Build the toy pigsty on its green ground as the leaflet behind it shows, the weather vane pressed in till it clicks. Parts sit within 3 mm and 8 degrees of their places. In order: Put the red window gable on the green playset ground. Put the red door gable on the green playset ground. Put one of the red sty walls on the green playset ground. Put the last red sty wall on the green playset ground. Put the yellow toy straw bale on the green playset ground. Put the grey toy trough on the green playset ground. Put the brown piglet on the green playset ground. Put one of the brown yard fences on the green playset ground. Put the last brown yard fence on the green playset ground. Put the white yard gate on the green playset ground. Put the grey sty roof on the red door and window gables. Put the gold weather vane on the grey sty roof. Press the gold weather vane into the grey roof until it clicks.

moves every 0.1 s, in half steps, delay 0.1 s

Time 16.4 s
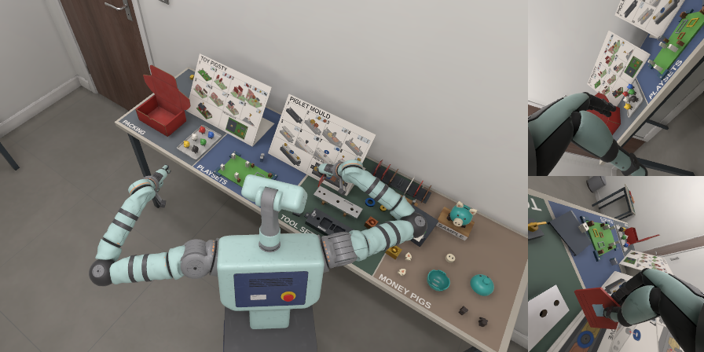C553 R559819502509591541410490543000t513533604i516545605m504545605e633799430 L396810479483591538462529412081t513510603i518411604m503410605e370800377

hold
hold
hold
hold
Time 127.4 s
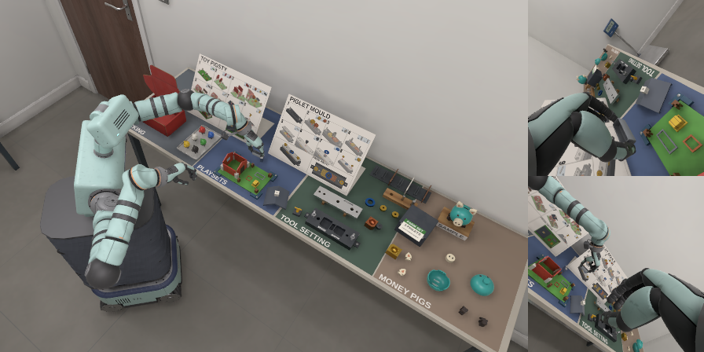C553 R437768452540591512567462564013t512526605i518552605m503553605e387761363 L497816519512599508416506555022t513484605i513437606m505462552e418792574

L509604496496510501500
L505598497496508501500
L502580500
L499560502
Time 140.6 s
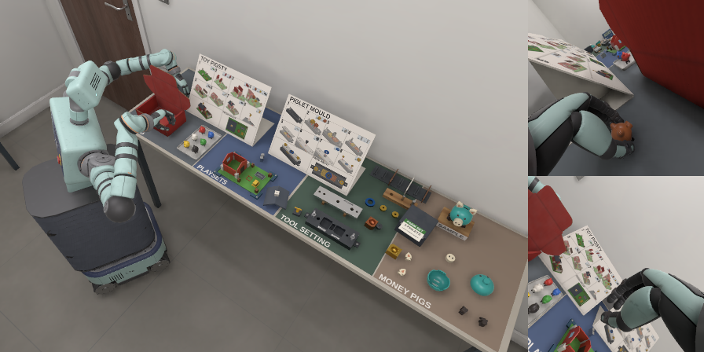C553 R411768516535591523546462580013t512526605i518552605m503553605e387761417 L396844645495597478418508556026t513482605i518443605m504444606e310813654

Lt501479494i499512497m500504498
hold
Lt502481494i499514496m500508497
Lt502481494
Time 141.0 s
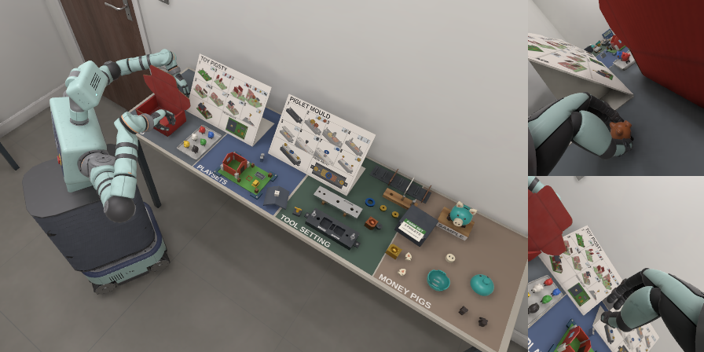C553 R411768516535591523546462580013t512526605i518552605m503553605e387761417 L396844645495597478418508556023t513478604i518443605m503442605e310813654

Li500515495
Lt502480494
L498494500t502479493
L494476504m501508497
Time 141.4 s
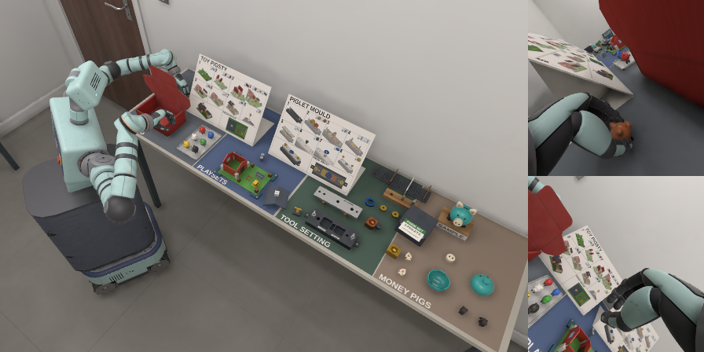C553 R411768516535591523546462580013t512526605i518552605m503553605e387761417 L396844645495597478418508556023t513479604i519444605m503443605e310813654

L488456508t502478493
L473436517504498496500
L457422524506494494500
L439422526510492492500
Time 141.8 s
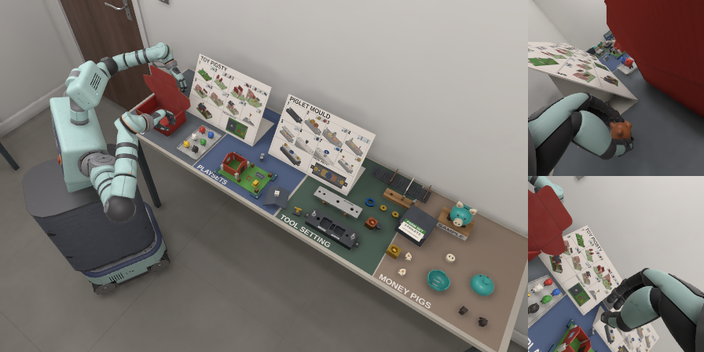C553 R411768516535591523546462580013t512526605i518552605m503553605e387761417 L391832649498598481417509555023t513479604i519444605m504443605e304805656

L427424521512492490500
L425424513512492490500
L428422507510490490500e416440495
L432416499510490490500
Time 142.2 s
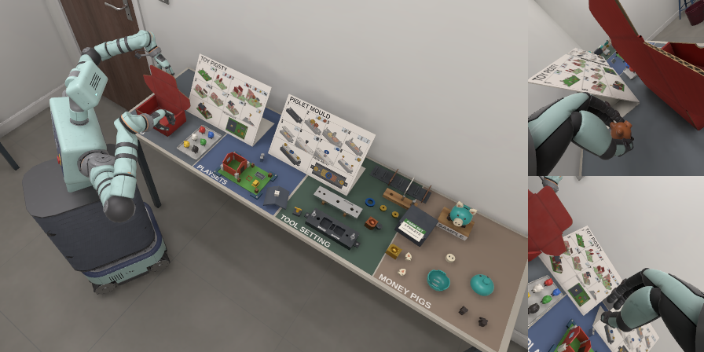C553 R411768516535591523546462580013t512526605i518552605m503553605e387761417 L375815652506599491414510549023t513479604i519444605m504443605e284792657

L436412490512492490500
L445410480512492490500e447462482
L449406476510492490500
L451406478510492490500
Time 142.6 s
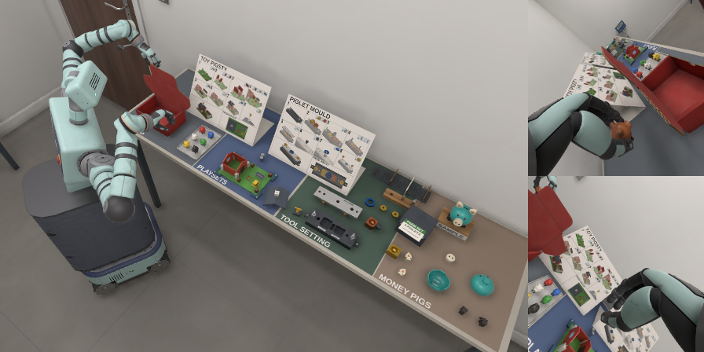C553 R411768516535591523546462580013t512526605i518552605m503553605e387761417 L364796649514599501411512545023t513479604i519444605m504443605e272784653

L453406476510492488500
L453404474510490488500
L457404472510490488500
L465404467510492488500
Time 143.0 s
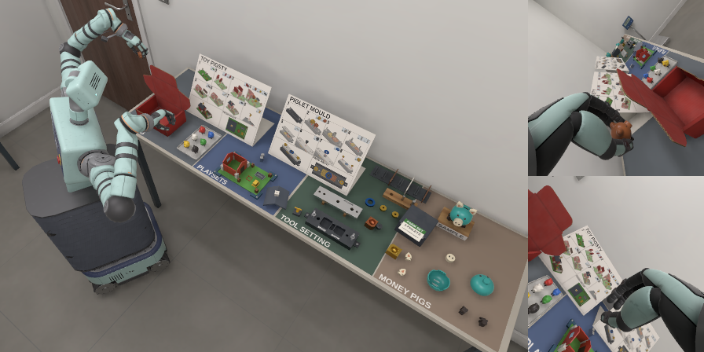C553 R411768516535591523546462580013t512526605i518552605m503553605e387761417 L355776643523597511410517540023t513479604i519444605m504443605e269783652

L473404459508492488500
L490410450508492488500
L504428442510492488500
L508486448510492488500
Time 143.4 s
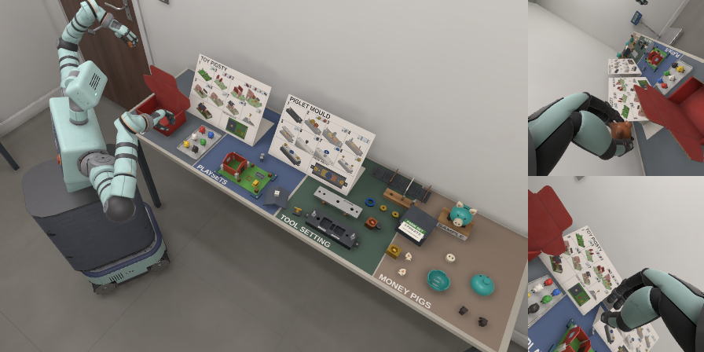C553 R411768516535591523546462580013t512526605i518552605m503553605e387761417 L353757633530593520409521536023t513479604i519444605m504443605e270772650

L507544462508492488500
L503558480504496492500
L500544494
L498522498
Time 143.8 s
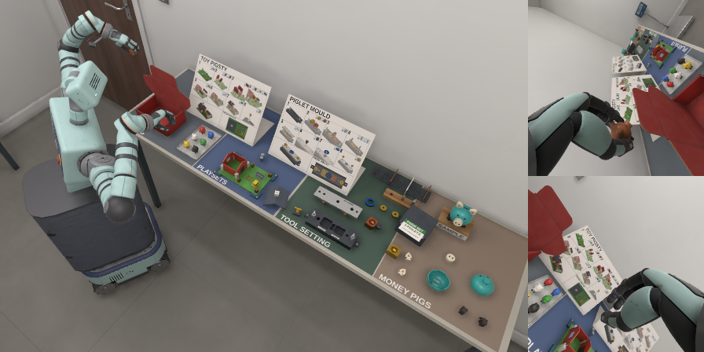C553 R411768516535591523546462580013t512526605i518552605m503553605e387762417 L354767628534591525409525533023t513479604i519444605m504443605e269780652

L498504498500500500500
hold
Lt503478493i498515495
hold
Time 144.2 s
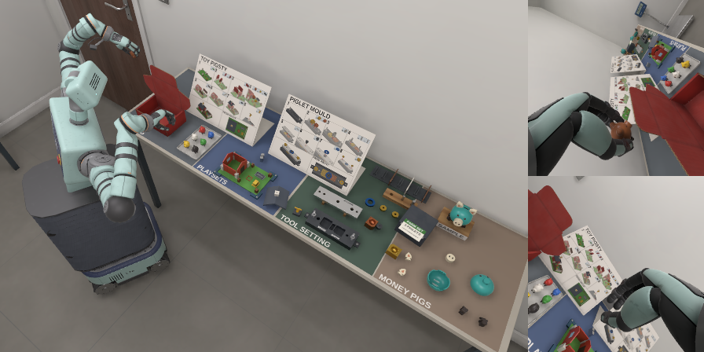C553 R411768516535591523546462580013t512526605i518552605m503553605e387761417 L354768628534590525409525533023t513479604i519444605m504443605e269781652

B502495500
B505485499
B509474499
B513465498
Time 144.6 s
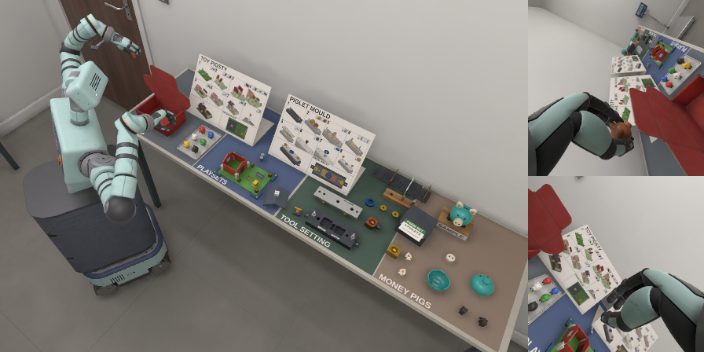C553 R414768513536591523546462580013t512526605i518552605m503553605e391761412 L358768625535591525409526533023t513479605i518444605m504443605e274780647

B516456498
B519449497
B521444497
B522441497
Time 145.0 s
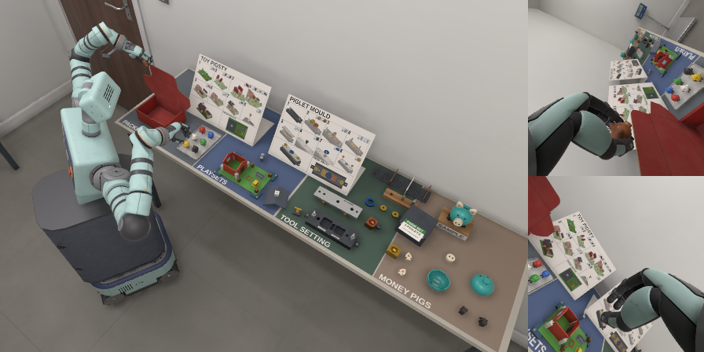C553 R432768495536591523547462579013t512526605i518552605m503553605e407761396 L377768608534591525409525534023t513479605i518444605m504443605e292780632

B522439497
B522439496
B521441496
B520445497
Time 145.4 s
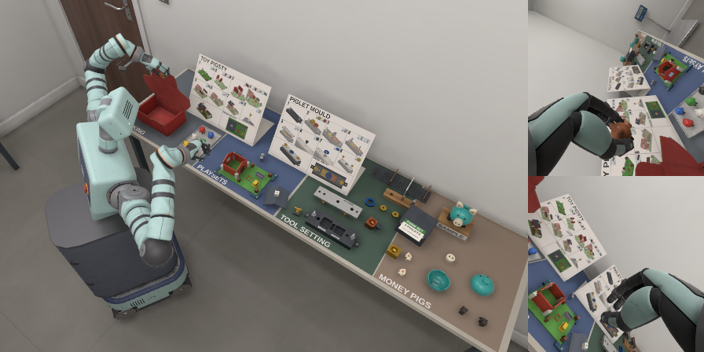C553 R453768474536591522548462579013t512526605i518552605m503553605e427761375 L399768587535591525410525535023t513479605i518444605m504443605e314781612

B518451498
B515458498
B512467498
B509477499
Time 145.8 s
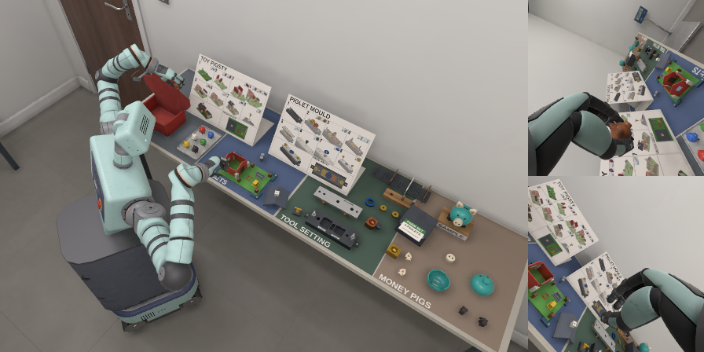C553 R467768458536591522548461579013t512526605i518552605m503553605e440762361 L414768572535591525410525536023t513479605i518444605m504443605e329781598

B505487499
hold
hold
hold
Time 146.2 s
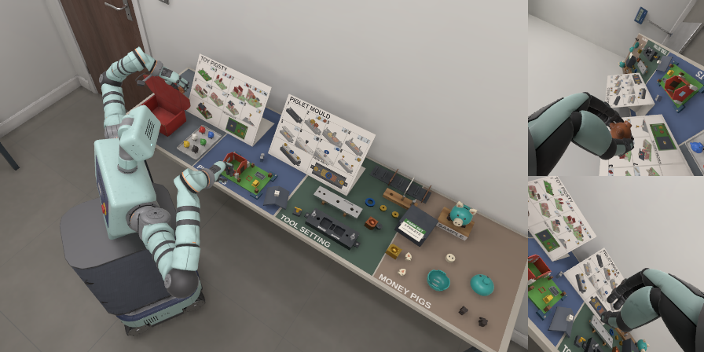C553 R469768456536591522548461579013t512526605i518552605m503553605e443762358 L416768570535591524410525536023t513479605i518444605m504443605e332781596

L498498498
hold
hold
hold
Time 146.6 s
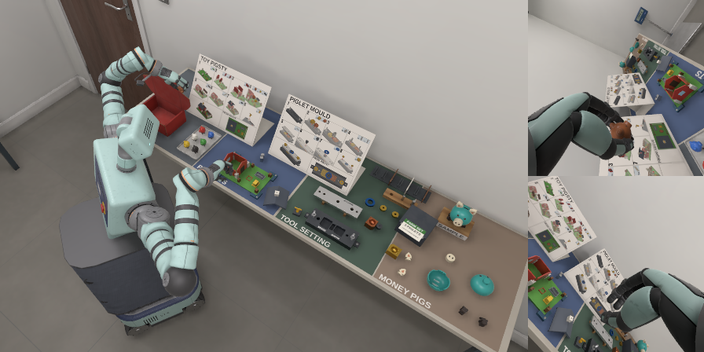C553 R469768456536591522549462579013t512526605i518552605m503553605e442762358 L416768570535591524410525536023t513479605i518444605m504443605e332781596

hold
Lt501478493
L500500502500498500500
L508508510498492500500
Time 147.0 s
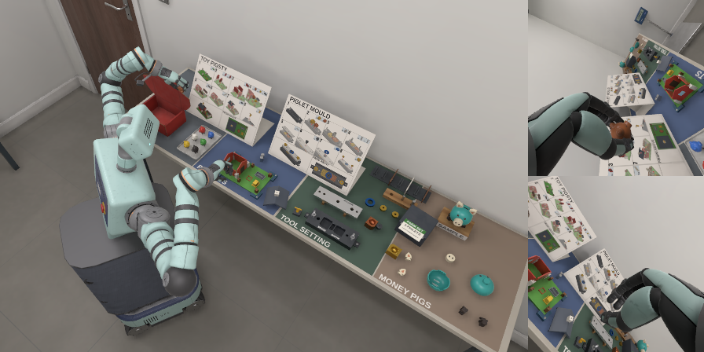C553 R469768456536591522549462579013t512526605i518552605m503553605e442761358 L416768570535591524410525535023t513479604i518444605m504443605e332781596

L520520520496486498500e510518506
L530534528494480498500e518530510
L542546534492474496500e524536512
Re500500500 L552558534490470496500e532542512
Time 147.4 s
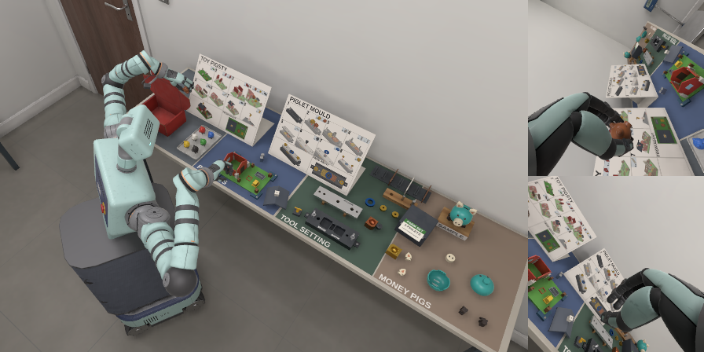C553 R469768456536591522549462579013t512526605i518552605m503553605e443762358 L423776577532591525406528520023t513479604i518444605m504443605e335787598

L560566526490470494500e540542510
L568572515488472492500e548548510
L572572499488476492500e560548508
L574572483488480492500e564544507
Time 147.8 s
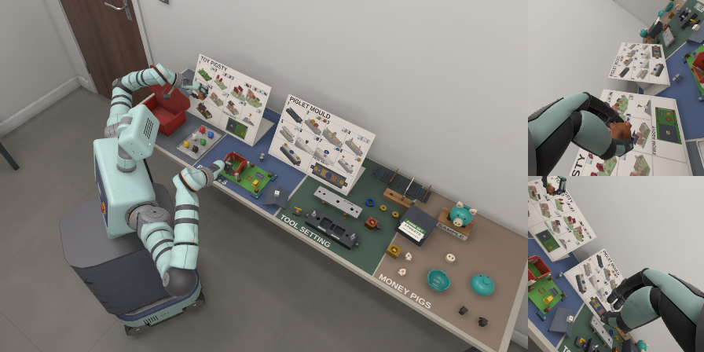C553 R469768456536591522549462579013t512526605i518552605m503553605e442762358 L438792581531592523406533498023t513479604i518444605m504443605e345796600

L574564467490484490500e564534505
L568556455490490490500e566526501
L560546446490496490500e564520497
L550538444492498492500e558514496
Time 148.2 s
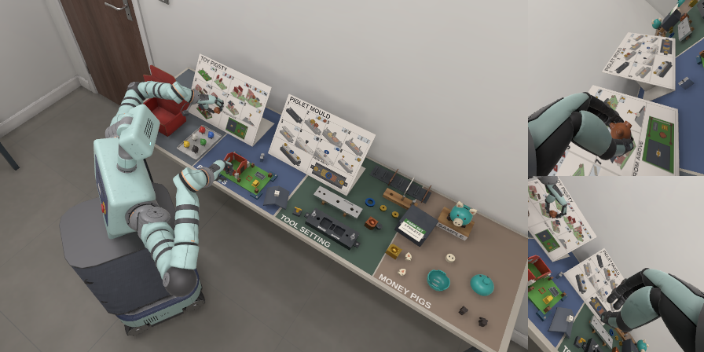C553 R469768456536591522549462579013t512526605i518552605m503553605e442761358 L453805572536591519409538487023t513479604i518444605m504443605e359801601

L538528448492500494500e552508494
L526518458494502494500e536506496
L516510472496502496500e522504498
L506502486498502498500
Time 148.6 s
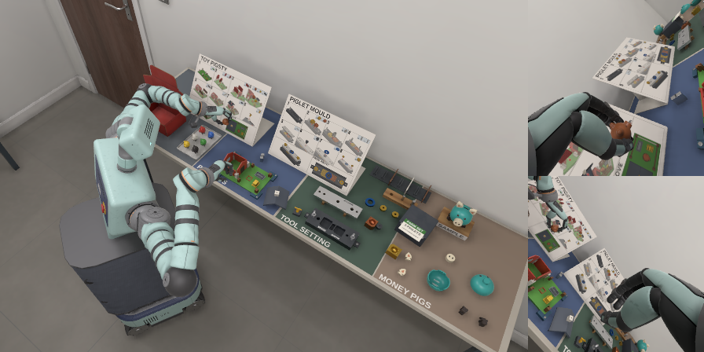C553 R469768456536591522549462579013t512526605i518552605m503553605e442762358 L460811564539591515410541485023t513479604i518444605m504443605e368802600

hold
hold
L498494500
L498476500
L498452500
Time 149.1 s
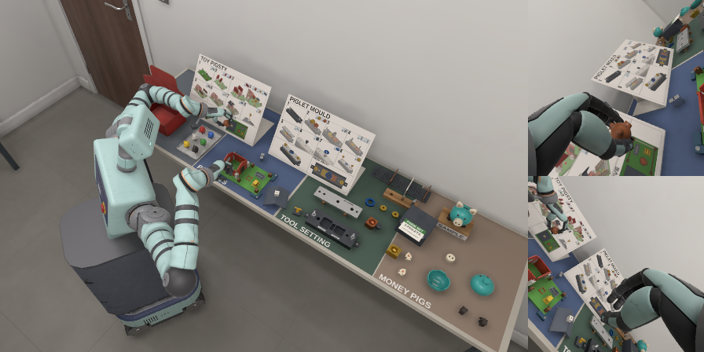C553 R469768456536591522549462579013t512526605i518552605m503553605e442761358 L461810563539591515410541486023t513479604i518444605m504443605e368801600

L498424500
L498404498500502500500
L498394498500508504500
L500390498500514508500
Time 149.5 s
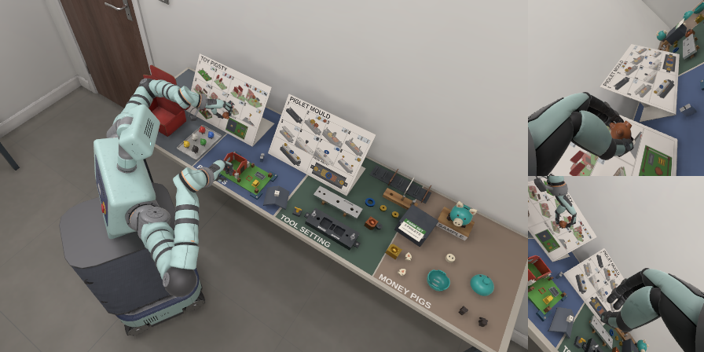C553 R469768456536591522549462579013t512526605i518552605m503553605e442761358 L461793563539591514410541487023t513479604i518444605m504443605e372790600

L504390494502518512500
L506390488502522512500
L510392480500524512500
L512396472500524512500e568448467
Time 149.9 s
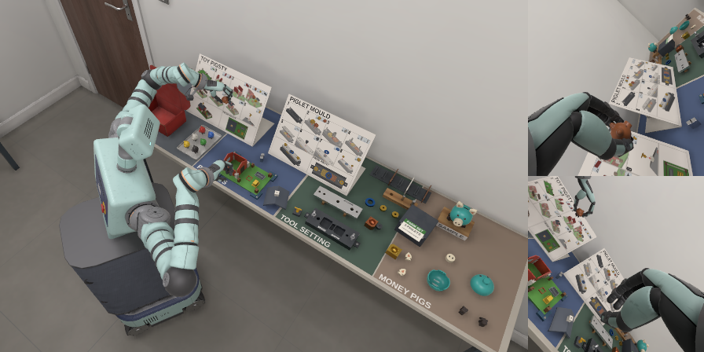C553 R469768456536591522549462579013t512526605i518552605m503553605e442761358 L462769561532594510405532501023t513479604i518444605m504443605e381776596

L520404458500524512500e572448459
L528414444498524510500
L535434428498522510500
L541456416498522510500
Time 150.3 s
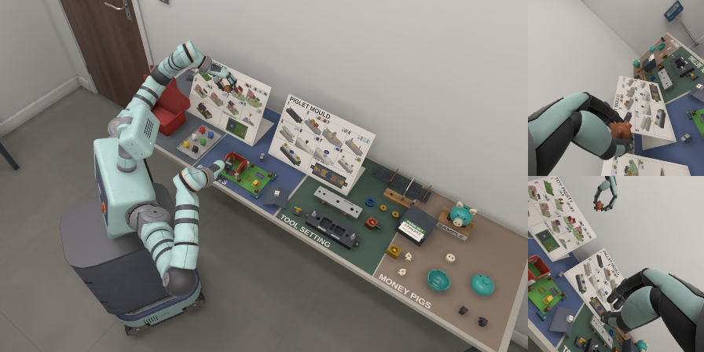C553 R469768456536591522549462579013t512526605i518552605m503553605e442761358 L467750551524597503404523518023t513479604i518444605m504443605e397763586

L545478410498524508500
L545500408498524508500
L543524414496524508500
L539546422494524508500
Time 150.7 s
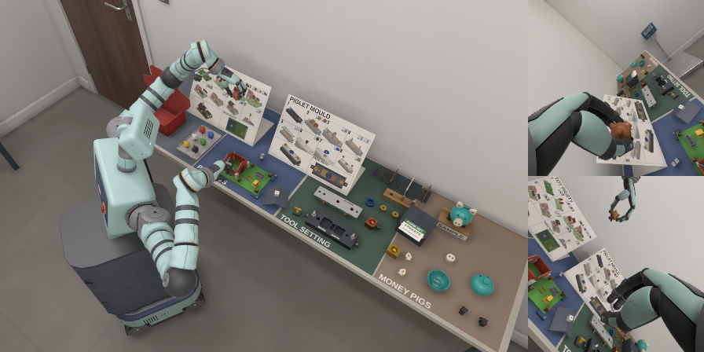C553 R469768456536591522549462578013t512526605i518552605m503553605e442761358 L478747531516599498408516535023t513479604i518444605m504443605e411760573

L531566436494524508500e546552470
L524582452494524508500e540566480
L518594468494524508500e530576492
L510598478494524508500
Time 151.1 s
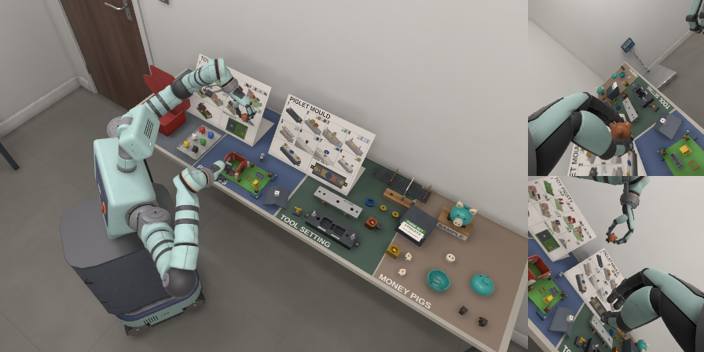C553 R469768456536591522549462578013t512526605i518552605m503553605e442761358 L485764518508599492415511551023t513479604i518444605m504443605e419773568

L506602486492524508500
L502602492492524508500
L500602496492524508500
L498602500492524506500
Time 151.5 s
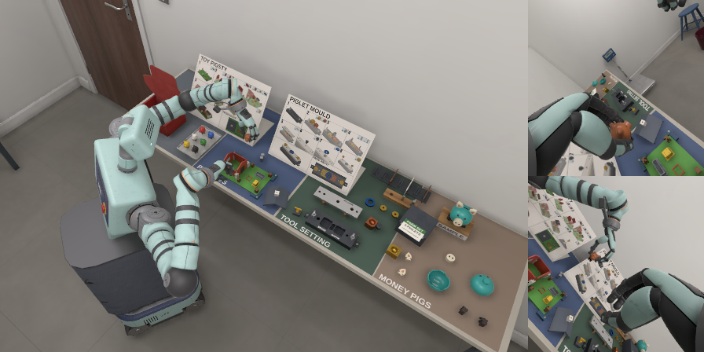C553 R469768456536591522549461578013t512526605i518552605m503553605e442762358 L487787515500599486425509566023t513479604i518444605m504443605e421790569

L498604502492524506500
L498604502490524506500
L500602502492522506500e494576482
L498604502492518506500e492572478
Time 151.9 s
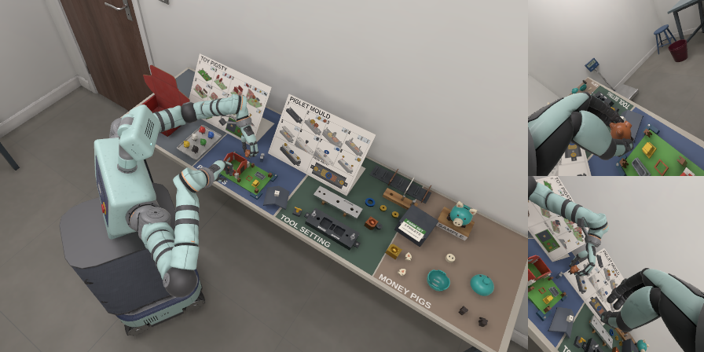C553 R469768456536591522549462578013t512526605i518552605m503553605e442762358 L487811515492598480438511577023t513479604i518444605m504443605e419808568

L498602502496510504500e486568482
L496596500
L496578500
L498556500500500498500
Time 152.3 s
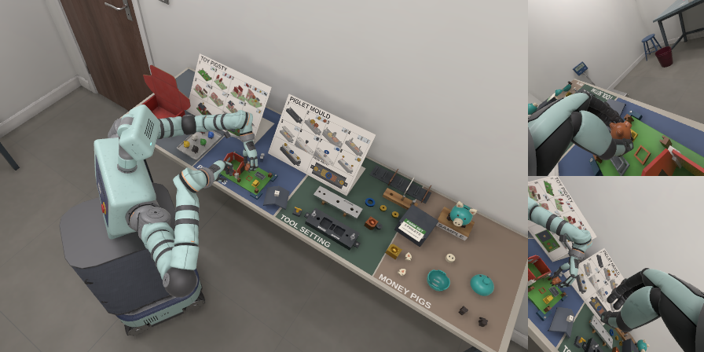C553 R469768456536591522549462578013t512526605i518552605m503553605e442762358 L487833515488597478443512581023t513479604i518444605m504443605e416821565

L498532502
L496514502
hold
L498498500
